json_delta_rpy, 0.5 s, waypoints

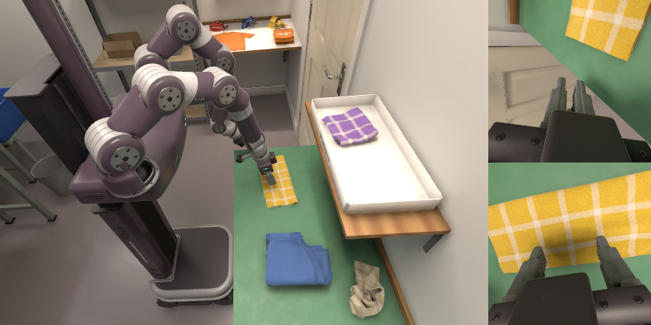R 432 77 814, 27 8 -96, 10 -99 -6, 70. L 403 266 818, 78 9 -62, -62 -7 -78, 13. Base. Camera 371 -630 1653, -4 68 -73, 100 -2 -7

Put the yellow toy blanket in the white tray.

{"right": {"position": {"x": 0.6, "y": 16.1, "z": -10.3}, "rotation": {"roll": -3.1, "pitch": 0.2, "yaw": 0.5}}, "left": {"position": {"x": -0.2, "y": 0.0, "z": 0.0}, "rotation": {"roll": 0.0, "pitch": -0.1, "yaw": 0.0}}, "base": {"forward": 0.0, "left": 0.1, "turn_left": 0.0}}
